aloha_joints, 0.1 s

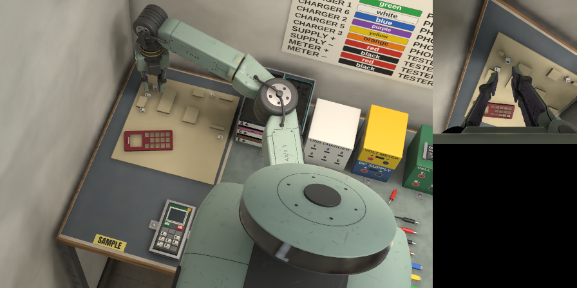R joints -13 100 -87 65 -81 98 53, 663 455 65, -2 -1 -100, 44 -90 0, 27. Torso joints 577. Base. Camera -330 93 1525, 50 9 -86, 26 -97 5
[-0.225, 1.749, -1.514, 1.133, -1.415, 1.706, 0.920, 0.22, 0.577, 0.000, 0.000, 0.000]

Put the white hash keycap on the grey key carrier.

[-0.263, 1.736, -1.538, 1.047, -1.446, 1.683, 0.859, 0.22, 0.577, 0.000, 0.000, 0.000]
